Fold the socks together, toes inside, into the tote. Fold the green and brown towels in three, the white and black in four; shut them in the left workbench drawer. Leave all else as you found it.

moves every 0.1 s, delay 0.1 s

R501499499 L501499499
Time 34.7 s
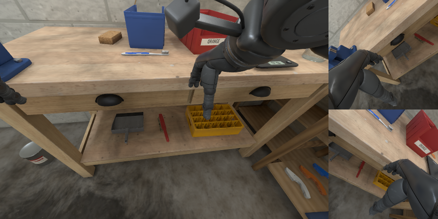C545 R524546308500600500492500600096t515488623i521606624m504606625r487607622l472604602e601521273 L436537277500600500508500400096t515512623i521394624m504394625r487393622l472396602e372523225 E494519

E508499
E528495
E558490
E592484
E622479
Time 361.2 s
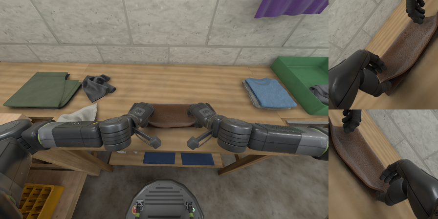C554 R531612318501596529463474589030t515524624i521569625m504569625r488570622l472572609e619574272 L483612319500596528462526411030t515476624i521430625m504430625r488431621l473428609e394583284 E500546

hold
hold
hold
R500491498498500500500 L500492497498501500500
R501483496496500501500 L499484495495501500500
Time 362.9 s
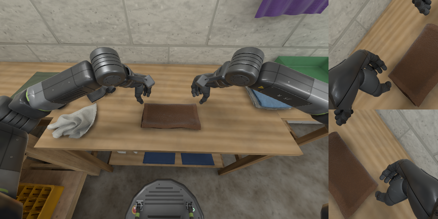C554 R536595335500600494464506593030t515524624i521569625m504569625r488570622l472572609e615560281 L479595336500600494461494408030t515476624i521430625m504430625r488431621l473428609e397568292 E500546

R500499499500500500500
hold
hold
hold
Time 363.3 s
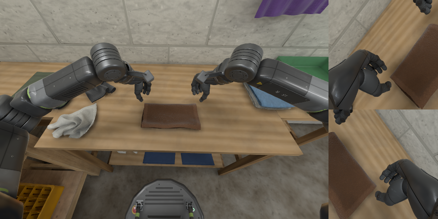C554 R536594337500600493464506593030t515524624i521569625m504569625r488570622l472572609e615560282 L479595337500600492461493408030t515476624i521430625m504430625r488431621l473428609e397567293 E500546

hold
L500499500
hold
hold
L500499499
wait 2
R495502503t500494500i500506500m500506500r500506500l500506500 L505503502t500506500i500494500m500494500r500493500l500494500
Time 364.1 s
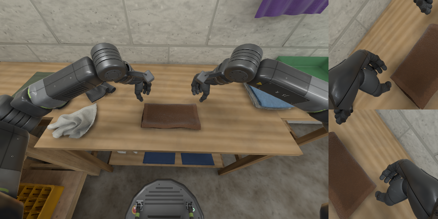C554 R536595337500600493464506593030t515524624i521569625m504569625r488570622l472572609e615560282 L479595338500600492461493408030t515476624i521430625m504430625r488431621l473428609e397567293 E500546

R489506506500501500500t500489500i500511500m500512500r500512500l500511500 L511507505501499501500t500512500i500488500m500488500r500488500l500489500
R483512510500501499500t500488500i500512500m500512500r500512500l500511500 L516513509501498501500t500512500i500488500m500488500r500488500l500491500
R481516511501502499500 L518515511501498501500l500495500
R482519510501502499500l500503500 L517519510501498501500l500496500
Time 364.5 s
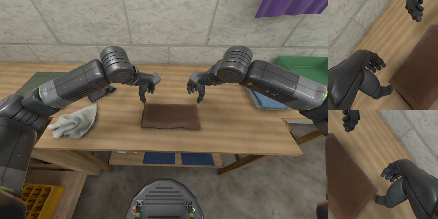C554 R532598340501600493465507593052t515514624i521580625m504580625r488581622l472583610e611562285 L483598340499600493463493408052t515486624i521419625m504419625r488419621l472418609e401569295 E500546

R486521507501502499500 L514520507501498502500
R492522504 L508522503
R496523502500501499500 L503523501
R498525500 L500525500
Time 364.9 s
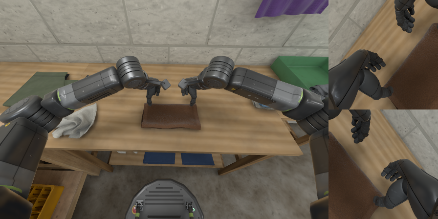C554 R527606342502600494467506594056t515511624i521582625m504582625r488583622l472585610e606566288 L488607343497600494464493407056t515488624i521418625m504418625r488418621l472415609e407573297 E500546

R499525499 L499526499
R500523499 L499522499e499508496
R500516499 L500516499
R500508499 L500508499
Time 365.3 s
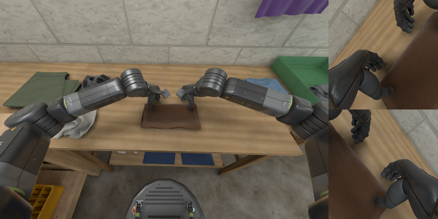C554 R527616343502600493467507594056t515511624i521582625m504582625r488583622l472585610e606570288 L488616343497600494465493407056t515488624i521418625m504418625r488418621l472415609e407577295 E500546

L500503499
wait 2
Lt500501501
Rt501500500
R500500499 L500500499
R500501499
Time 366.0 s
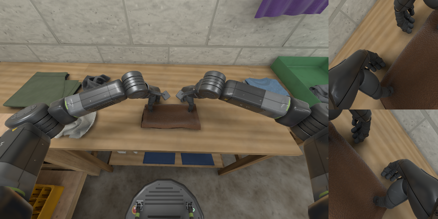C554 R527617343502600493467507594056t515512624i521582625m504582625r488583622l472585610e606571287 L488618343497600494464493407056t515489625i521418625m504418625r488418621l472415609e407578295 E500546

hold
R500501499
Rt500499500 L499501499
hold
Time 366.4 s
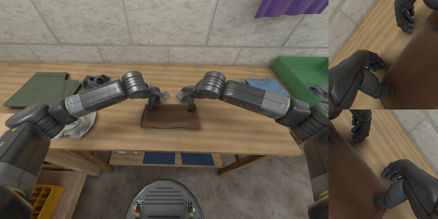C554 R527618343502600493467507594055t515512624i521582625m504582625r488583622l472585610e606571287 L488618343497600494464493407056t515489625i521418625m504418625r488418621l472415609e407578295 E500546

Lt500501499
R499500499
Lt500501499
hold
R500500499t501501500i500498500m500499500r500498500 Lt500499500i500502500m500502500r500502500l500502500
R500500498t501505500i500495500m500495500r500495500l500496500 L500500498t500495501i500505500m500505500r500505500l500505500
R501500497 L499500497l500505500
